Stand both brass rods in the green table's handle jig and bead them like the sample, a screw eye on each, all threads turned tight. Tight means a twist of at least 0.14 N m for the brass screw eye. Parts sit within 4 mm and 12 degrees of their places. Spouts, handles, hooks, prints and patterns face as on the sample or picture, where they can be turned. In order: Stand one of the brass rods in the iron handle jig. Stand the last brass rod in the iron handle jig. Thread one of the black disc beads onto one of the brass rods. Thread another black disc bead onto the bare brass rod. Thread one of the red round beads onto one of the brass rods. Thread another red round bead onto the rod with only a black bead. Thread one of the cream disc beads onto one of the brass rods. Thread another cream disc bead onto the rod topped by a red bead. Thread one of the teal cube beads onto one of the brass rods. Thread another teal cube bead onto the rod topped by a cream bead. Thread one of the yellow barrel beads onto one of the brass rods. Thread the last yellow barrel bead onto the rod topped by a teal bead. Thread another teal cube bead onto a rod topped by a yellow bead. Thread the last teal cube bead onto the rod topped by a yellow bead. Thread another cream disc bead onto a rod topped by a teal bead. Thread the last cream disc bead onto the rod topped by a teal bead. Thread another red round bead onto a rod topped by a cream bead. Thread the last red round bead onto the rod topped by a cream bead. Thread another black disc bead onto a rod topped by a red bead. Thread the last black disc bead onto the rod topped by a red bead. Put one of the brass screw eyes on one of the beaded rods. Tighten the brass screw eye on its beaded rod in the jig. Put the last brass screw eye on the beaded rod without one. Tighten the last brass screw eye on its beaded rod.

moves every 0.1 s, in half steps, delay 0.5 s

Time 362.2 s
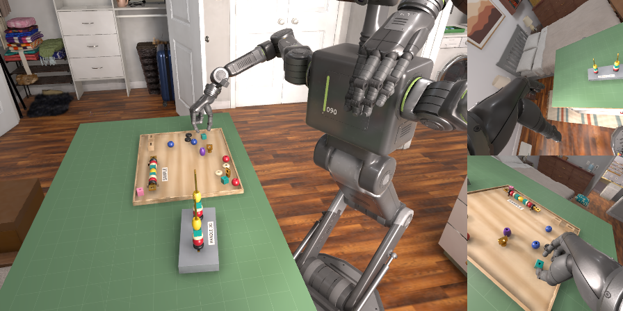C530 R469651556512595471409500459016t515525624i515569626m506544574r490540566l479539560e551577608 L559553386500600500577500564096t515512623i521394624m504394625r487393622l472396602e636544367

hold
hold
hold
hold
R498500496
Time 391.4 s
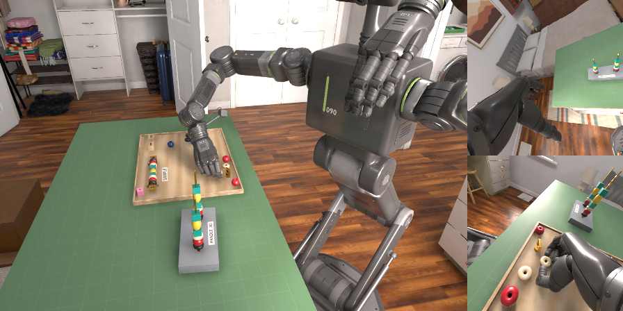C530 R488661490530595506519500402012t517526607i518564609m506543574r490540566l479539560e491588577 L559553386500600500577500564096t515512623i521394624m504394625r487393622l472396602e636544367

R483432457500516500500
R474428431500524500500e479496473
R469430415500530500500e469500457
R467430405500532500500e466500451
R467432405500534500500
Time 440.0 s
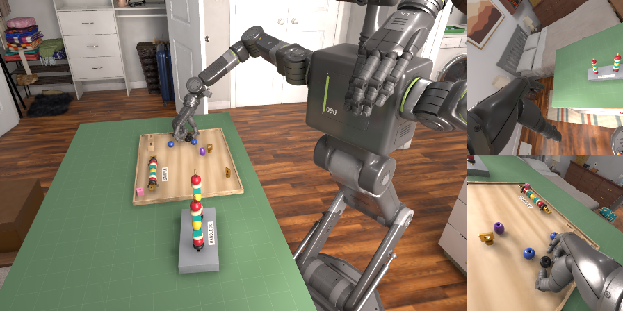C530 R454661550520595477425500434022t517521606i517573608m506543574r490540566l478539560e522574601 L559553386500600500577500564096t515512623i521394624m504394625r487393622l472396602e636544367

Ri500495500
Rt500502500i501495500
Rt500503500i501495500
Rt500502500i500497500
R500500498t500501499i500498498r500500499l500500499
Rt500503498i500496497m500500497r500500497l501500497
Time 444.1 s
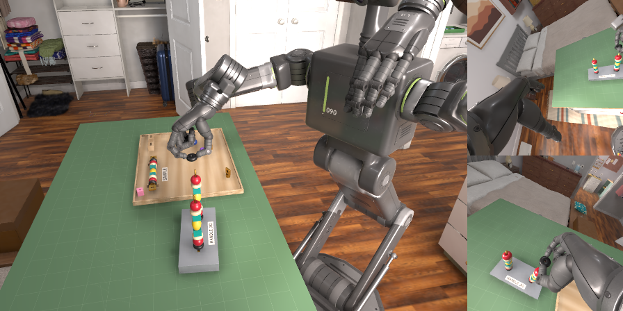C530 R475606421505595470401501486011t518528607i518564608m506544564r490542558l478541552e476595507 L559553386500600500577500564096t515512623i521394624m504394625r487393622l472396602e636544367

R500498502
hold
hold
hold
R500498504
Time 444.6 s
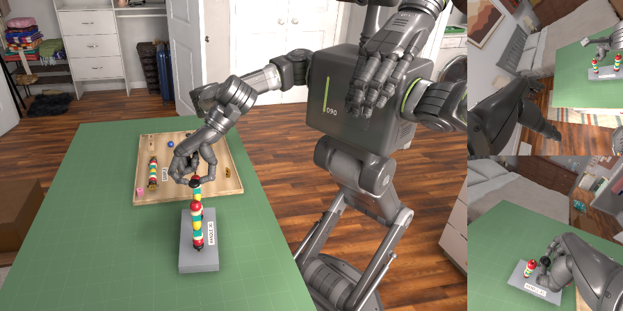C530 R478612405503595470400500491011t518528607i518564608m506544564r490542558l478541552e481595493 L559553386500600500577500564096t515512623i521394624m504394625r487393622l472396602e636544367

R500498506
R500498508
hold
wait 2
R500500488
R501502472
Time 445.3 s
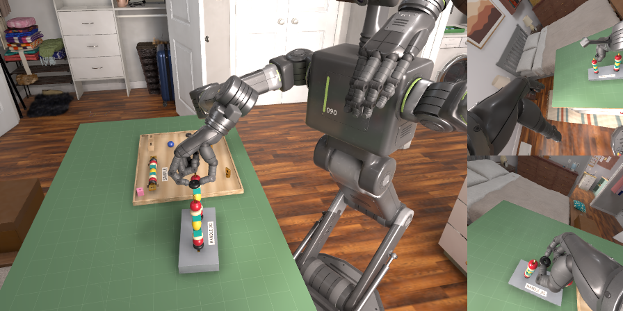C530 R478612405503595469400500491011t518528607i518564608m506544564r490542558l478541552e481595493 L559553386500600500577500564096t515512623i521394624m504394625r487393622l472396602e636544367

R503504468
R503506476
R500508490
R500508500
R500512504
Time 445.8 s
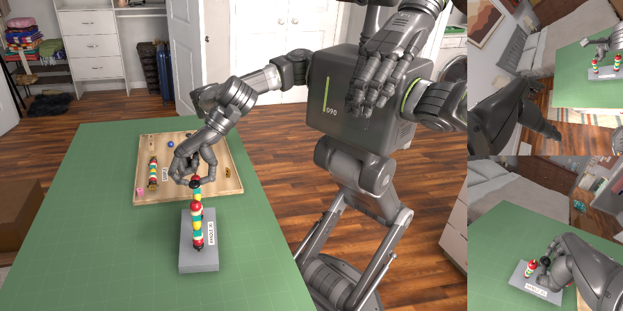C530 R478612404503595469400500491011t518528607i518564608m506544564r490542558l478541552e481595493 L559553386500600500577500564096t515512623i521394624m504394625r487393622l472396602e636544367

R500512504t499504497r499501499
R500510502
hold
hold
hold
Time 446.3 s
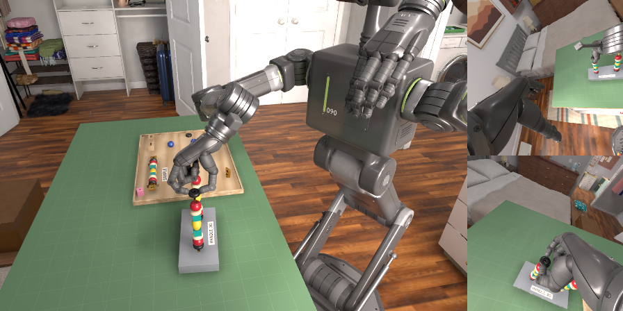C530 R478614399503595469400500491011t518528607i518564608m506544564r490542558l478541552e483596489 L559553386500600500577500564096t515512623i521394624m504394625r487393622l472396602e636544367

R500502504
R500508504
hold
hold
R500498502
hold
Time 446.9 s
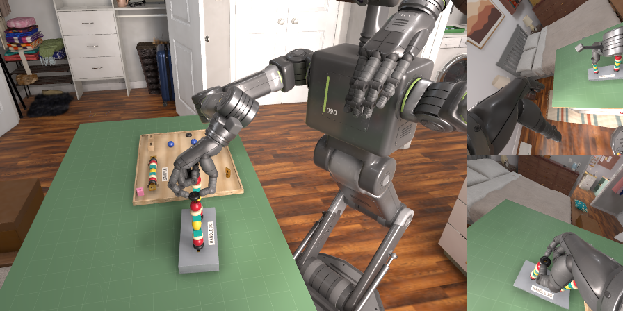C530 R478616399503595469400500491011t518528607i518564609m506544564r490542557l478541552e483597489 L559553386500600500577500564096t515512623i521394624m504394625r487393622l472396602e636544367

hold
R500500502t499502499i500497499
R500502502t499500500i500499500
R500504504t500499500i500501500
R500504504t500498500i500502500
R500504504t500497500i500503500
R500500506t499492501i499508499m500499504r500499504l500500502
R497486526t499494500m500500506l501498505
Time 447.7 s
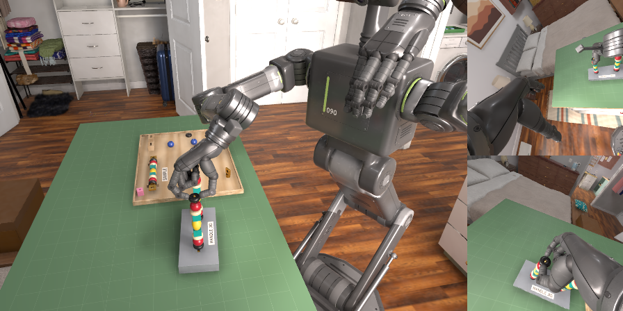C530 R478618399503595469400500491011t518528607i518564609m506544564r490542557l478541552e483598489 L559553386500600500577500564096t515512623i521394624m504394625r487393622l472396602e636544367

R494468550m500500506l500499504
R489462582500498500500t500500499m500500505r501498504e470488563
R487466602500494500500m500500504l500500502
R482474615500492500500r500499503
R480480617500490500500r500501503l501499503
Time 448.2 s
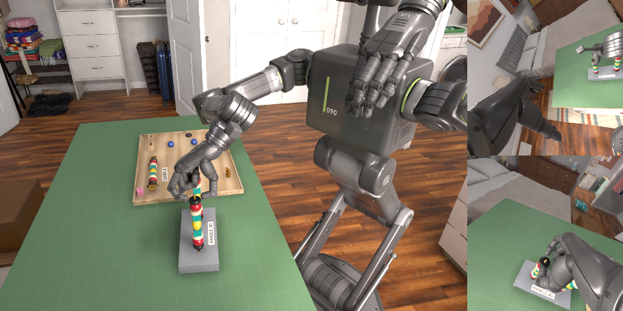C530 R478619400503595469400500491017t517524607i517568609m506544565r490542558l478541552e483599490 L559553386500600500577500564096t515512623i521394624m504394625r487393622l472396602e636544367

R480488617500490500500r500501502l500500501
R480496617502488498500l500500501
R480506617502488498500l500500501e498500632
R478514617502490500500e507494642
R480524615500490500500e521492647
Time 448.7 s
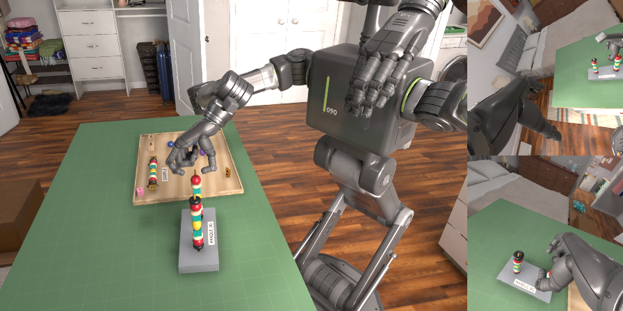C530 R476612418503595469401500488023t517521606i517573608m506544574r490539564l478540557e477597506 L559553386500600500577500564096t515512623i521394624m504394625r487393622l472396602e636544367

R480530613500490500500e533482651
R480534611500488498500e547470656
R480534611500488500500
R480534611500488500500
R480536611500490500500
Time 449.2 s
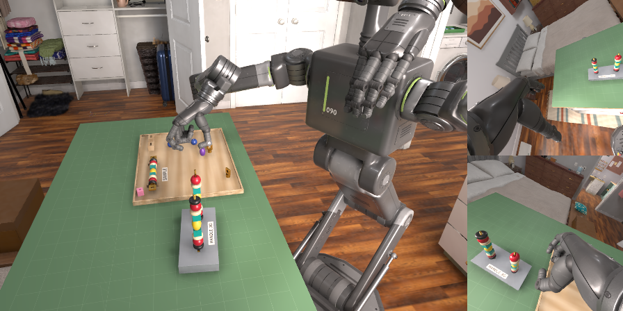C530 R472612446506595470402500479022t517521606i517573608m506544574r490540566l478540560e475598537 L559553386500600500577500564096t515512623i521394624m504394625r487393622l472396602e636544367

R478536611500490500500
R481536609500490500500
R479534609500490500500
R481536609500490498500
R479536609500488498500
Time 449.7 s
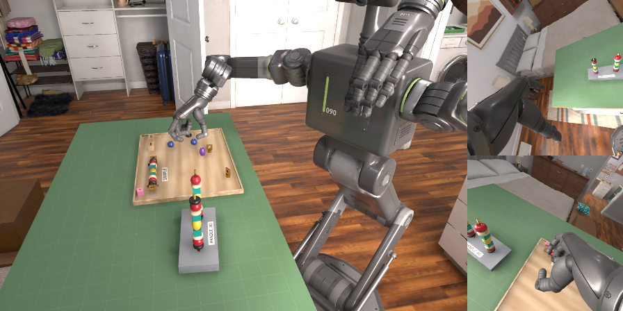C530 R467620473509595470405500470022t517521606i517573608m506544574r490540566l478540560e488590573 L559553386500600500577500564096t515512623i521394624m504394625r487393622l472396602e636544367

R481536609500488500500
R479534607500490500500e550446512
R479534605500490500500e542476513
R477534605500490502500e543512525
R477536609502490502500e547542534
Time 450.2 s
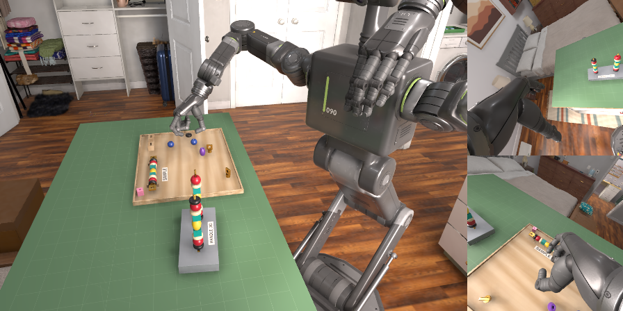C530 R463629500512595471408500462022t517521606i517573608m506544574r490540566l478540560e510565594 L559553386500600500577500564096t515512623i521394624m504394625r487393622l472396602e636544367

R481534607502488500500
R483536608500488500500
R483538602500488500500
R483540598500488500500
R486544578
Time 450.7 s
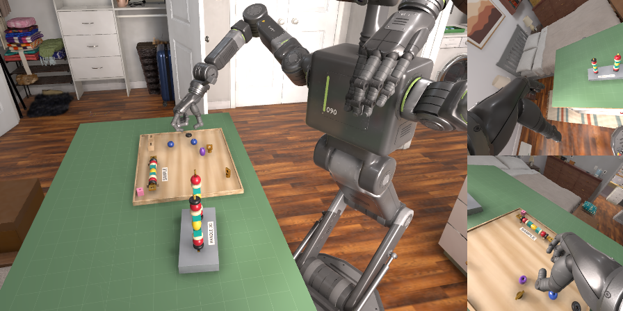C530 R459638527514595472411500454022t517521606i517573608m506544574r490540566l478540560e523555598 L559553386500600500577500564096t515512623i521394624m504394625r487393622l472396602e636544367

R490546554502496500500
R495534528
hold
hold
hold
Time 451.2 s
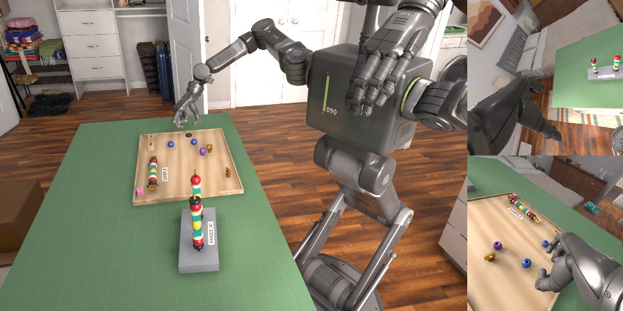C530 R455647553516595473415500447022t517521606i517573608m506544574r490540566l478540560e531569604 L559553386500600500577500564096t515512623i521394624m504394625r487393622l472396602e636544367

hold
hold
R498498494
hold
hold
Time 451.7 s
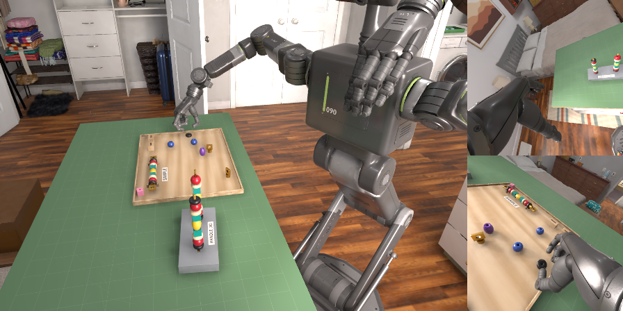C530 R454654560517595474416500445022t517521606i517573608m506544574r490540566l478540560e531573604 L559553386500600500577500564096t515512623i521394624m504394625r487393622l472396602e636544367

R500498496
hold
hold
R498510498
R498520498
R500528498
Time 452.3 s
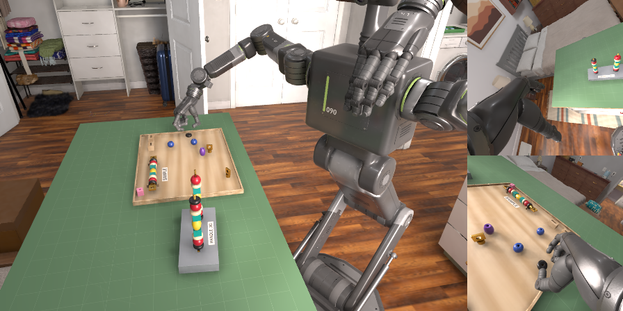C530 R454653560517595474416500445022t517521606i517573608m506544574r490540566l478540560e531573604 L559553386500600500577500564096t515512623i521394624m504394625r487393622l472396602e636544367

R500528498
R500524498
R498518498
hold
hold
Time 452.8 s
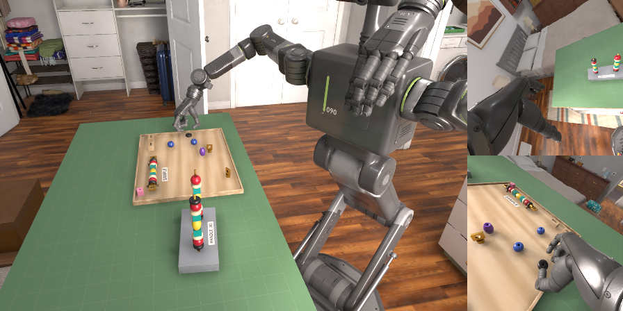C530 R453655559517595474416500445022t517521606i517573608m506544574r490540566l478540560e530574604 L559553386500600500577500564096t515512623i521394624m504394625r487393622l472396602e636544367

hold
Rt500503500i500497500
Rt501505500i501495500
Ri501495500
Ri500495500
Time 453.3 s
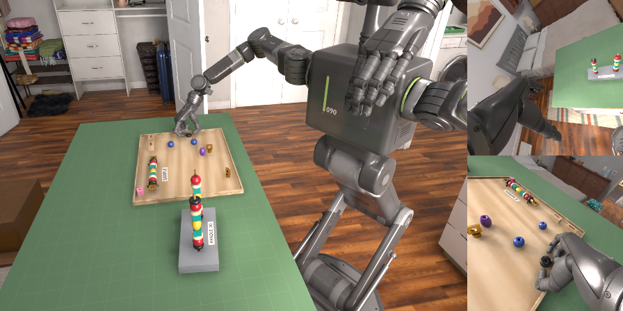C530 R453661560517595474416500445022t517521606i517573608m506544574r490540566l478540560e528576604 L559553386500600500577500564096t515512623i521394624m504394625r487393622l472396602e636544367

Rt500502500i500495500
Ri501495500
Rt500503500i501495500
Rt500499500i500499500
Rt500502499i500498498m500500499r500500499l501500499
Ri500497498m500500497r500500497l501500497
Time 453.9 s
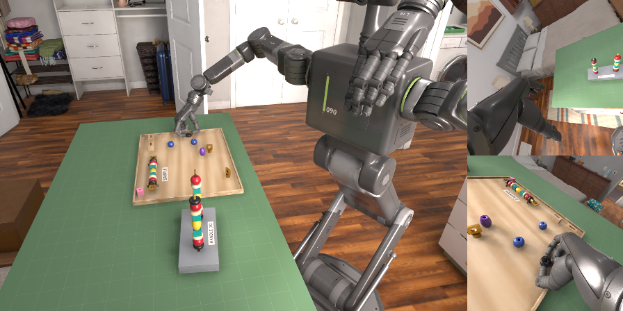C530 R453661560517595474416500445015t517526606i517567608m506544574r490540566l478540560e528576604 L559553386500600500577500564096t515512623i521394624m504394625r487393622l472396602e636544367

R500496498t500504498i500496498
R500482498t500503499i501496499m500500497r500500497l500500497
R500464494t500502499m500500497r500500497
R505448472500502500500m500500497l500501498
R510444446500506500500r499501498
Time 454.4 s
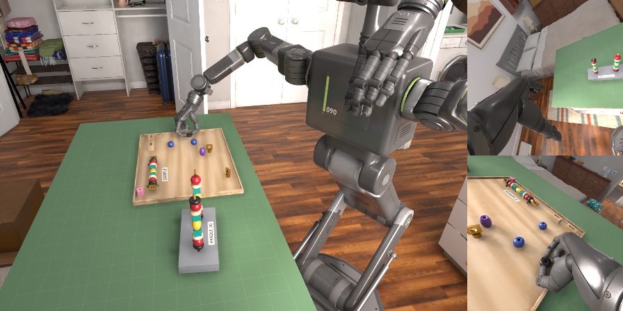C530 R453661560517595474416500445012t517526607i518563608m506544574r490540566l479540560e528576604 L559553386500600500577500564096t515512623i521394624m504394625r487393622l472396602e636544367

R515448418500508500500
R517456398500510500500
R519462393500512500500
R519464395500512500500
R517466402500512498500
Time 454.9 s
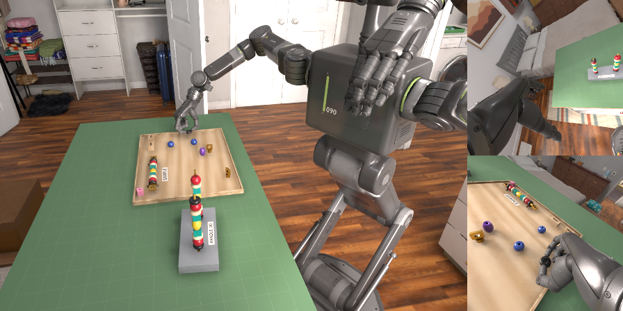C530 R454655558517595474416500446011t518528607i518564608m506544569r491540561l479540555e530573604 L559553387500600500577500564096t515512623i521394624m504394625r487393622l472396602e636544367

R517470408498510498500e457444463
R517472412498510498500e469480479
R517470404498510500500e474524495
R517464396500514500500
R518462389500514500500
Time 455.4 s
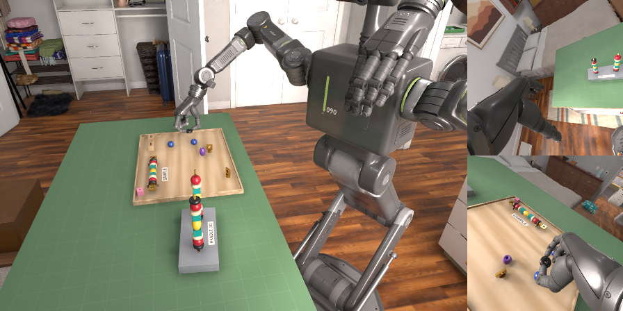C530 R458645536514595473412500453011t518528607i518564608m506544568r490541560l479541555e526559600 L559553386500600500577500564096t515512623i521394624m504394625r487393622l472396602e636544367

R516458386500516502500
R518460387500514502500
R518460389498514500500t500502498
R520462389500514500500t500503498i501495498m500500499r500501499l500500499
R520464389500514500500m500500498r500501498
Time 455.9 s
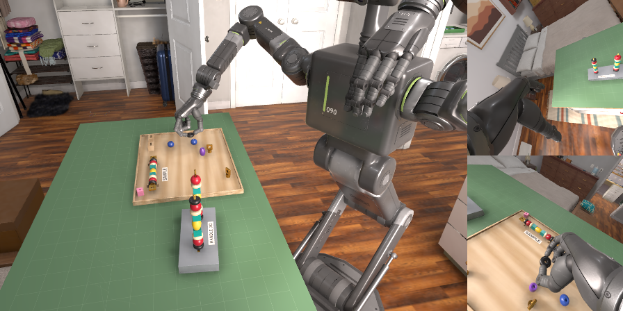C530 R462637514513595472408501460011t518528607i518564608m506544568r490541560l479541555e517557595 L559553386500600500577500564096t515512623i521394624m504394625r487393622l472396602e636544367

R520464389500512500500l500500498
R520462389500512500500m500501498r500501498e416586359
R522462387500512500500i500495498e425558348
R524462387502514500500t500501498i500496498m500500501r500500501l501500500e435534342
R522464389502514500500l501500501
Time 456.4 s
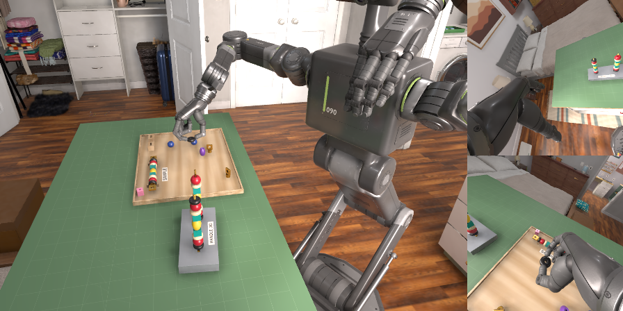C530 R466628487509595470404500471011t518528607i518564609m506544568r490541560l478541554e499578586 L559553386500600500577500564096t515512623i521394624m504394625r487393622l472396602e636544367

R522462389500512500500t499501499m500499502r500499502l501500502
R521468395500510500500
R519474403500510500500
R515486420
R510496440
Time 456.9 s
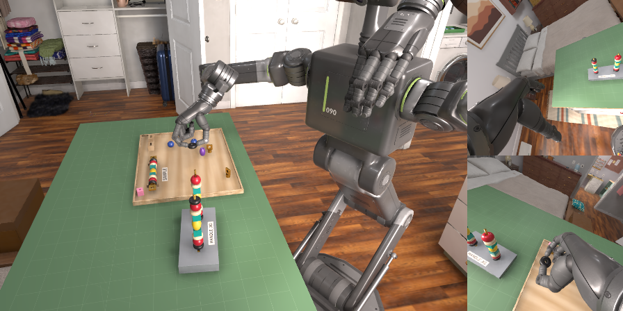C530 R471619460506595469402500482012t518528607i518564609m506545565r490542558l478541553e479597554 L559553386500600500577500564096t515512623i521394624m504394625r487393622l472396602e636544367

R505500468
hold
hold
hold
hold
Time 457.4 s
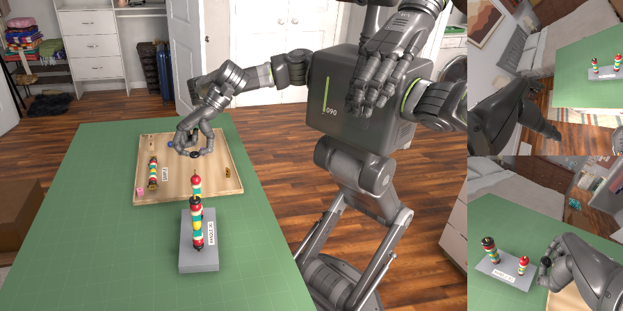C530 R475612435503595470400500490011t517527607i518564608m506544567r490541560l479541554e474598521 L559553386500600500577500564096t515512623i521394624m504394625r487393622l472396602e636544367

hold
hold
R498500506
hold
hold
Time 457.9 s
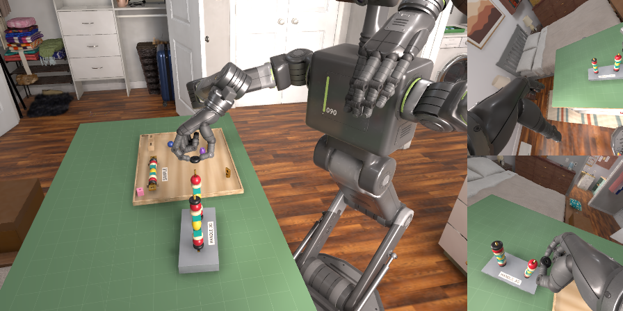C530 R476612431503595469400500490011t517527607i518564608m506544567r490541560l479541554e475598516 L559553386500600500577500564096t515512623i521394624m504394625r487393622l472396602e636544367

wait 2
R502500486
R503502470
R503506466e503494472
R503508474e503496480
R500508488
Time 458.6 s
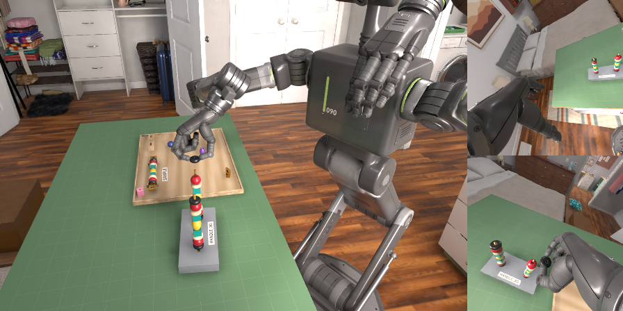C530 R475612431503595469400500490011t517527607i518564608m506544567r490541560l479541554e475598517 L559553386500600500577500564096t515512623i521394624m504394625r487393622l472396602e636544367

R500508498
R500512504
R500514504
R500510504
R500504502
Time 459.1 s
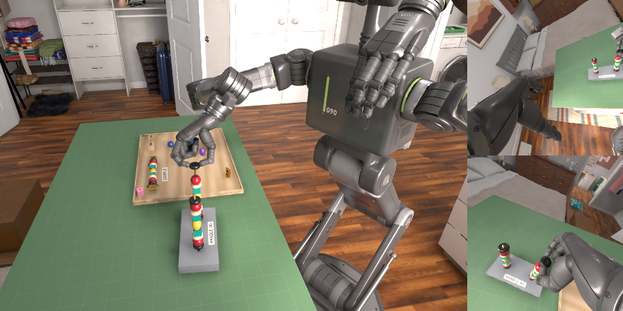C530 R476613425503595469400500490011t517527607i518564608m506544567r490541560l479541554e475597512 L559553385500600500577500564096t515512623i521394624m504394625r487393622l472396602e636544367

hold
hold
R500504502
R500508502
hold
